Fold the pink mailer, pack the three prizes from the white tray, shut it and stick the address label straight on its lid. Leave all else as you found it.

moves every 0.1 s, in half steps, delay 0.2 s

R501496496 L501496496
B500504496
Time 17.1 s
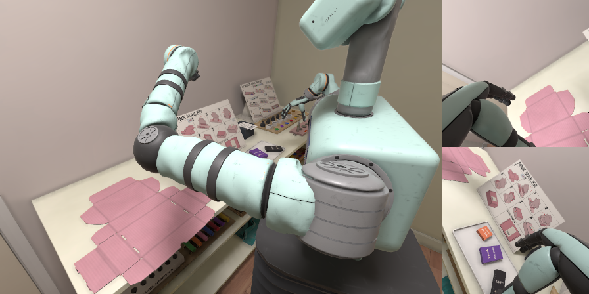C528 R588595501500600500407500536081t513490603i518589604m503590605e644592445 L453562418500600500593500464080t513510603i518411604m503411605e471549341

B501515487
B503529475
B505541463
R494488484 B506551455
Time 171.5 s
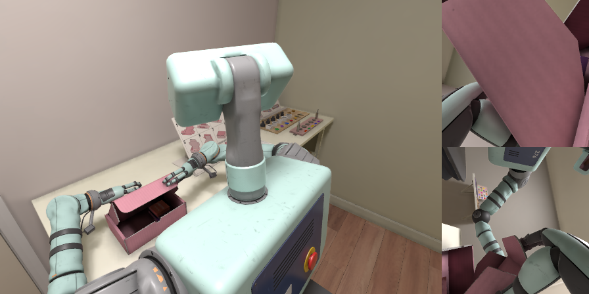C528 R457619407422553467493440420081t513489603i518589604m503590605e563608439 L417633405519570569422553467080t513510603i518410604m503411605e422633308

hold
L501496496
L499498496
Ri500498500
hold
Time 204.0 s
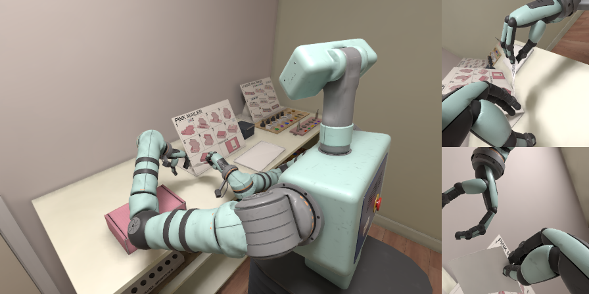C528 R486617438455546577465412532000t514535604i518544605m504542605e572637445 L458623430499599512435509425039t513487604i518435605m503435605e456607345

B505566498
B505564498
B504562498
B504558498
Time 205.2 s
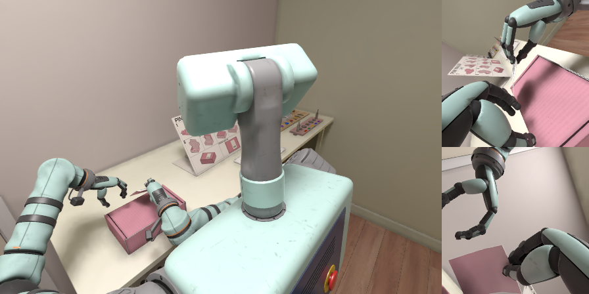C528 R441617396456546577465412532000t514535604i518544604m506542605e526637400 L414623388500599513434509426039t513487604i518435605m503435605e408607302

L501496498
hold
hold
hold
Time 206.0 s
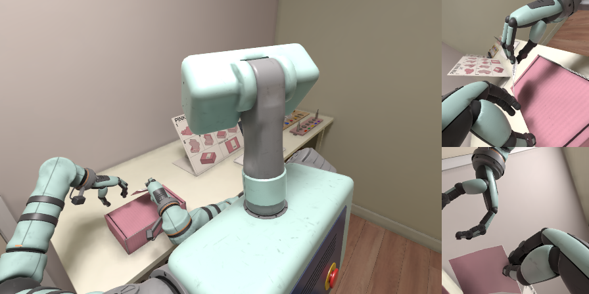C528 R442617396456545578464412531000t514535604i518544604m506542605e526637400 L414622389500599512434509426039t513487604i518435605m503435605e408607302

R514534489
R517534484e514510496
R518534482
R517534484
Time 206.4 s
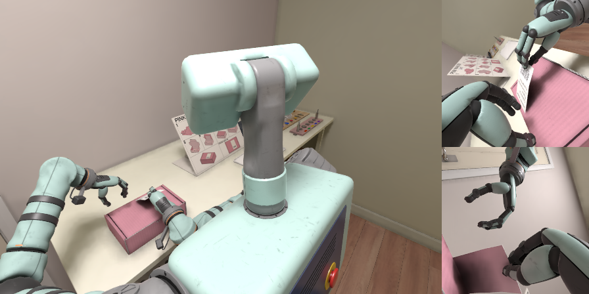C528 R444625395457540581453414518000t514535604i518544604m506542605e529636404 L414622389500599512434509426039t513487604i518435605m503435605e408607302

R514534488t502513495i499493497m499492495
R509520492
hold
Rm497491494
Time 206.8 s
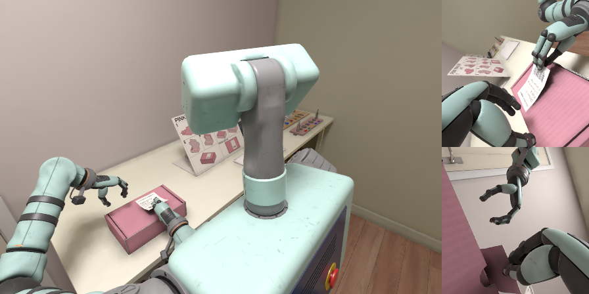C528 R447633392457540581453414518000t515535604i518544604m507541605e533639402 L414622389499599512434509426039t513487604i518435605m503435605e408607302

hold
L505498504
R502498501500498500500 L526508524496500501500
R504498501500494500500 L547520552489500501500
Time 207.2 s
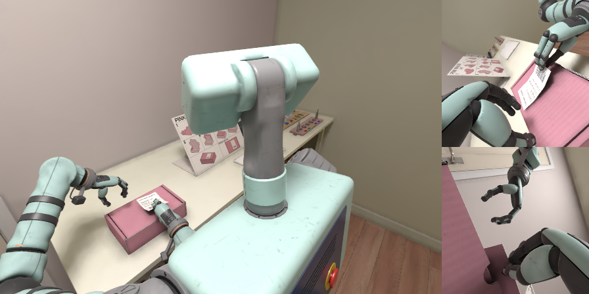C528 R447633392457540581453414518000t515535604i518544604m507541604e533640402 L414622389499599512434509426039t513487604i518435605m503435605e408607302

R504496501500494500500 L564530573485500502500
R504496501499496502500 L572534580485500502500
L557536561489498501500
L536538534494498500500
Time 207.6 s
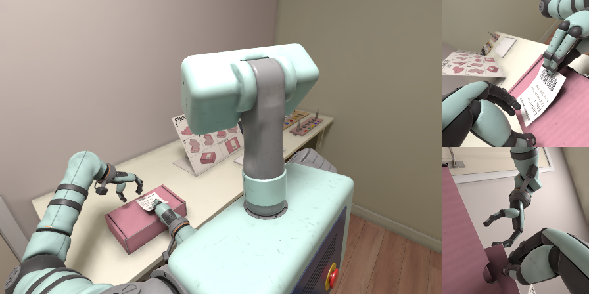C528 R447633392455540580452414516000t515535604i518544604m507541604e534639403 L422627399499600505433503425039t513487604i518435605m503435605e413606313

L517540513
L504538501
Rt500513494m498492495 L501522498
L499518496498500501500
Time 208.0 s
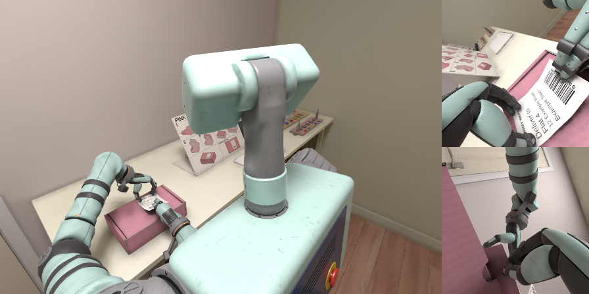C528 R447633392454540579453413516000t515535604i518544604m506541604e534639404 L431637409499600499434499425038t513487604i518435605m503435605e420607322

Rm499494496
Rm501498499 Li500499501
Rt499510496i500494498m501499500 Lt500500501m501498502
Rt500503499i500498499m500499500 Li501499501
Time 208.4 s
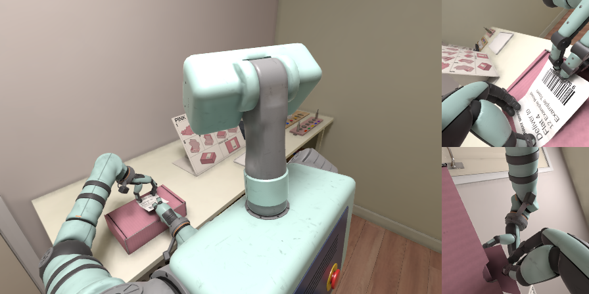C528 R447633392454540579453413516000t515535604i518544604m503540603e534639404 L431637409499600499434499425039t512487604i517435605m503436604e420607323

Rt500499500i500500499m499499499
Rt500498500i500501500m499500499 Li501498500m500497501
Rt500498500i500502500m499502499
Rt500498500i500503500m500503500
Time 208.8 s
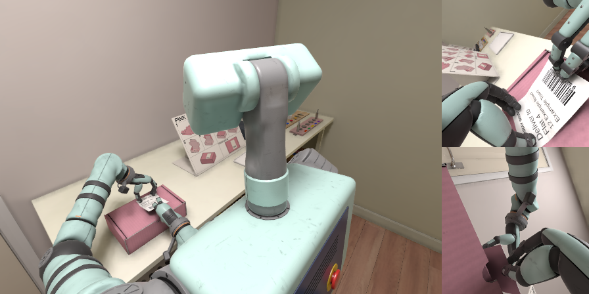C528 R447633392454540579453413516000t515534604i518545604m503541604e534639404 L431637409499600500434499425038t513487605i518435605m504436605e420607323

Rt499494500i500506500m499508500 Lm500497502
Rt498486500i500512501m500515501 Lt501500500
Rt496479500i500515501m500518502 Li500499501m500496502
Rt495479499i500511501m501514502
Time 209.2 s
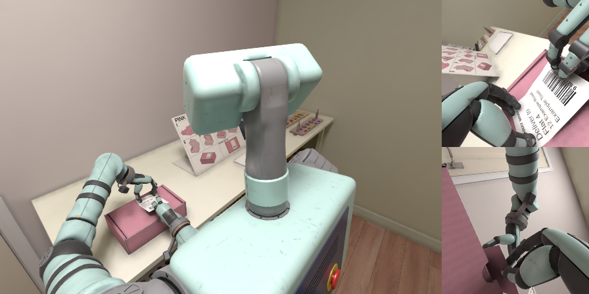C528 R447633392454540579453413516006t516530604i518550604m502546603e534639404 L431637409499600499434499425039t512487605i518434605m503435605e420607323

Rt494483499
Rt494487498m501503500
Rt494487499m501501500 Lt499501500
Rt494487499 Lm501496502
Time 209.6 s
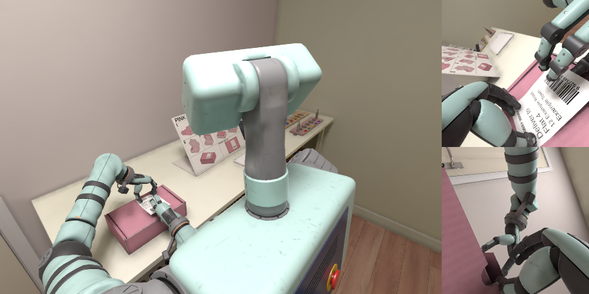C528 R446632392454540579453413516034t515516604i518563606m502562605e534638404 L431637408500600500434500425039t514486605i518434606m503435605e420607322

R507502498
R515494492
R525484485t495488500 L501518496m500495502
R537476482t499495501e512502502 L510518488t498501500
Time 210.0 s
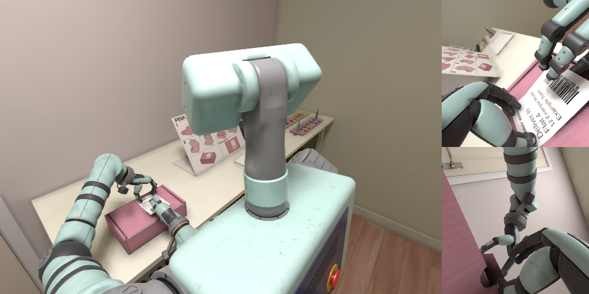C528 R447632391454540579453413516036t512514603i518563606m503563605e534639403 L431637408500600500434500425039t514486604i518434606m504435605e420607322

R547472481t502505501 L519520479t498501500i500500499
R555474485t503510501 L528520471i501500500
R555480489 L531520467t502501500
R535488494t502505500 L531520467
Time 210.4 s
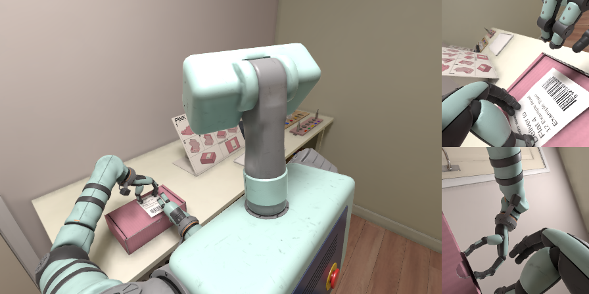C528 R456627387454540579452414516042t510508604i518563606m503563605e537640403 L434637406499600501434500425040t509487604i517434605m503434605e419609320

Rt501503500 L531520467t502500500m502497502
L531520465t502499500i501500500
L534520464m502497503
L536520463m502498503e502524480
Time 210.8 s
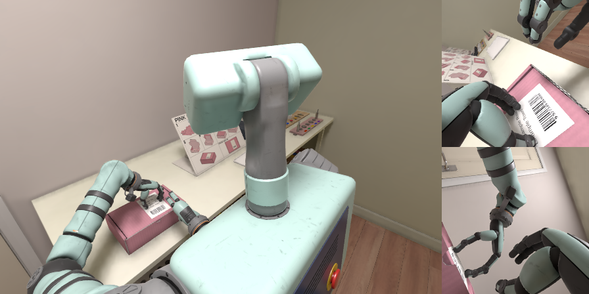C528 R462626386454540579453413516036t512515604i518563606m503563605e542641403 L440637400499600501434500425041t512488604i517434605m503433605e418612315

L534518464t502499501e504524480
L519518477
L508518488
Lt503500500m503497502
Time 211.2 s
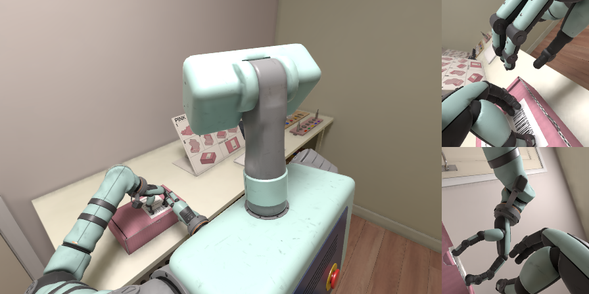C528 R462626386454540579453413516035t512515604i518563606m503563605e542641403 L446637394499600501434500425039t512487605i518435605m503435605e417616310

hold
L501518496
Lt503500500i499500500m501496503
Lt503499500
R498498499 Lt503499500
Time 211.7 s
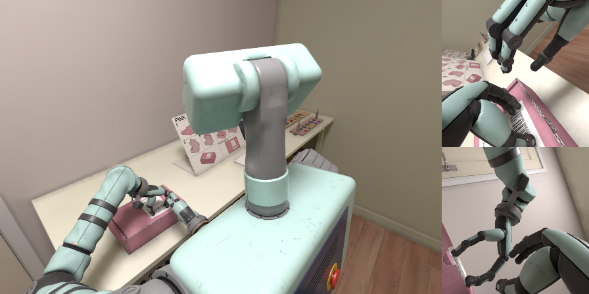C528 R462626386454540579453413516035t512515604i518563606m503563605e542641403 L447637394499600500434500425039t513487605i518435605m505435605e417616310

Lm500496503
hold
Lm500495503
hold
Rt500495500i500506500m500506500 L499500496t501506500i500493500m500488503
Rt500489500i500511500m500511500 L497470495t501513500i501486500m500481502
Rt500484500i500515500m500515500 L482450482499498502500t499517500i501484500m500473499
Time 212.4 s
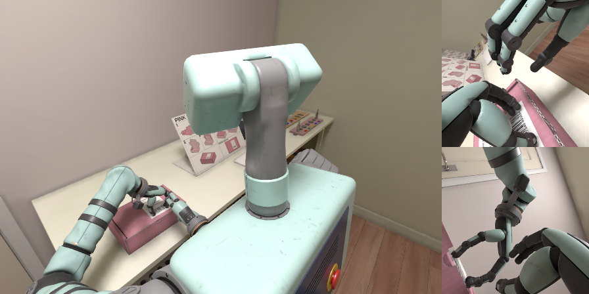C528 R461625386454540579453413516035t512515604i518563606m503563605e541641403 L447638393499600501434500425039t514487605i517435605m504435605e417616310

Rt500482500i500517500m500517500 L454448453504496501500t498517499i500487500m500483497
Rt501484499i500512499m500516500 L433456430506494500500t498513498i500491499m500493498
Ri500509498 L425464423506492500500i500494499e466492417
R501498498 L423468423506492500500i500496499m500501500e473494417
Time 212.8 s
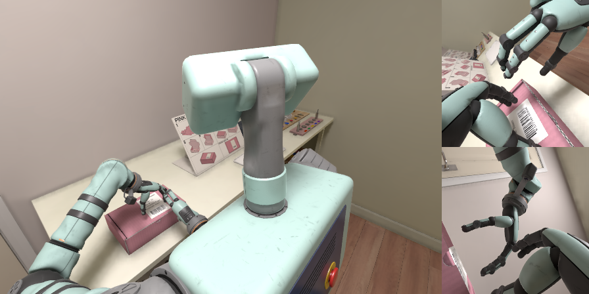C528 R461626387454540579453413516061t512503605i518577606m503576606e541641403 L444631391498600500435499424072t514501605i518419606m504412606e412611306

L422470425506492500500t500501500e477490416
L422470427506492500500e483486416
Rt500499500 L422468425506494500500e489484419
L431472431506494502500
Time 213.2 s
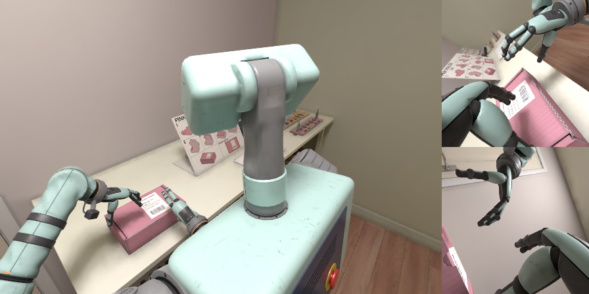C528 R461625386454540579452413516081t513490604i518588605m503589606e541641403 L425623373498600507440504420080t513511603i518411604m504410605e405610287

L444478444504494501500
L463482464502496501500
L486492485
L499496498
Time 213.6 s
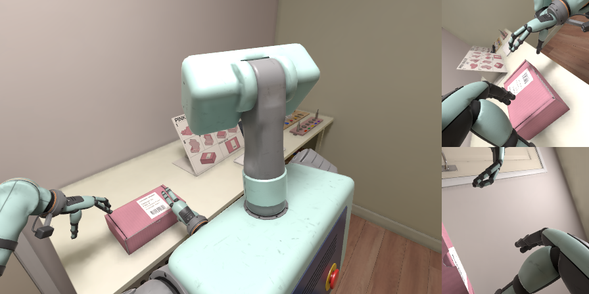C528 R461625386454540579453413516081t513489603i518588604m503589605e541641403 L410617358498599512444508418080t513511603i518411604m504410605e404606271

L502496501500500500500
hold
L504498499
hold
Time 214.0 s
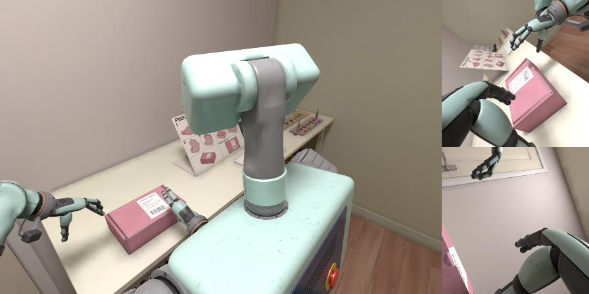C528 R461626386454540579453413516081t513489603i518588604m503589605e541641403 L407616356498599512444509417080t513511603i518411604m504410605e403605269

hold
R504498499
hold
hold
hold
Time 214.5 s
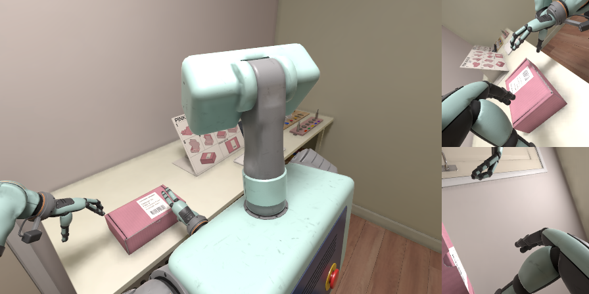C528 R461626386454540579453413516081t513489603i518588604m503589605e541641403 L407616356498599512444509417080t513511603i518411604m504410605e404605269

hold
hold
hold
hold
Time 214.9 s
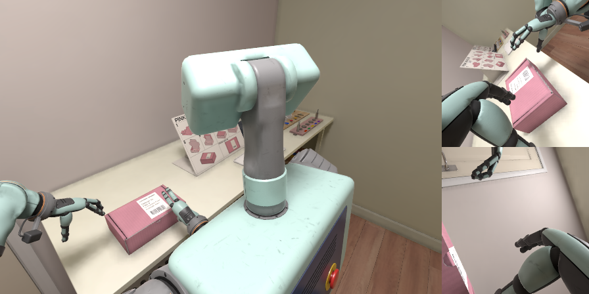C528 R461626386454540579452413516081t513489603i518588604m503589605e541641403 L408616356498599512444509417080t513511603i518411604m504410605e404605269

hold
hold
hold
hold
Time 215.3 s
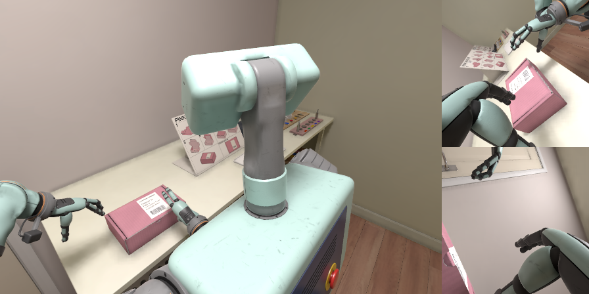C528 R461626386454540579452413516081t513489603i518588604m503589605e541641403 L408616356498599512444509417080t513511603i518411604m504410605e404605269

done
